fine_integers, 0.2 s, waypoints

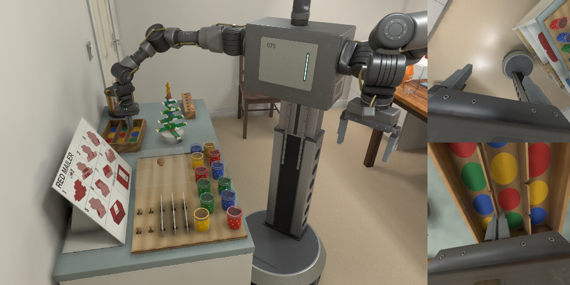R 301 -735 45, -1 0 -100, 63 -78 0, 2. L 408 351 359, 0 0 -100, -19 -98 0, 110. Base. Camera 1195 443 801, -69 -50 -52, -58 81 -1
30116,-73541,4494,29636,10417,-95,222,40819,35107,35864,31254,-3006,-32,11000,0,0,0

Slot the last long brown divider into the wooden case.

30116,-73541,3694,29644,10432,-50,1622,40827,35166,35835,31279,-2894,-54,11000,-5,0,0
